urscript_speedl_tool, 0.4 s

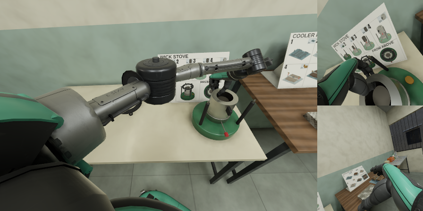R 551 129 -95, -4 43 90, 87 -43 25, 96, tips 15 -12 123, 21 106 124, 4 106 125, -13 107 122, -28 104 102. L 270 407 462, -2 100 -5, 34 -4 -94, 14, tips 15 -32 124, 24 -61 125, 7 -60 124, -10 -43 56, -22 -42 51. Base. Head 30 43. Camera 598, -3 73 68, 100 4 0

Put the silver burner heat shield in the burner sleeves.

speedl(in_tool([0.000, 0.000, 0.000, 0.00, 0.00, 0.00]), a=5) # right
rq_move(0) # right
set_thumb([0.000, 0.000, 0.000]) # right
set_index([0.000, 0.000, 0.000]) # right
set_middle([0.000, 0.000, 0.000]) # right
set_ring([0.000, 0.000, 0.000]) # right
set_little([0.000, 0.000, 0.000]) # right
speedl(in_tool([0.001, 0.000, 0.000, 0.00, 0.00, -0.01]), a=5) # left
rq_move(199) # left
set_thumb([0.000, 0.018, 0.002]) # left
set_index([0.000, -0.014, 0.001]) # left
set_middle([0.000, -0.016, 0.002]) # left
set_ring([0.000, 0.000, 0.000]) # left
set_little([0.000, 0.000, 0.000]) # left
set_base([0.000, 0.000, 0.000])
set_head([0.00, 0.00])
